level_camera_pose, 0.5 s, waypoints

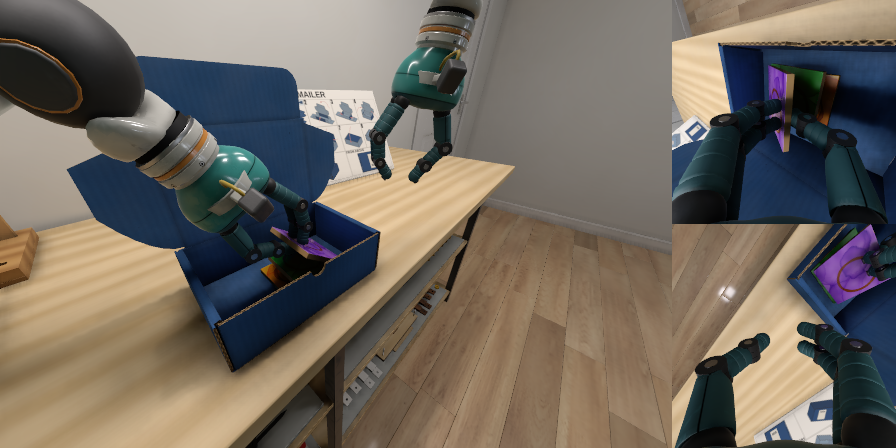R 99 98 340, -18 98 0, -98 -18 -1, 30, tips 0 -24 145, 12 22 147, -12 23 146. L -63 173 259, 44 81 39, -60 58 -55, 4, tips 0 11 146, 12 -10 145, -12 -10 146. Base. Head 0 30. Camera 248, 0 50 87, 100 0 0
R525525335482598500402482499030t500500500i500500500m500500500 L484543315544581539440558445004t500500500i500500500m500500500 B500500500 E500500

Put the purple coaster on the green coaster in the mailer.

R525525335483598500402483499030t500501500m500501500 L483547313543582538441557443000t500490495i500504499m500505499
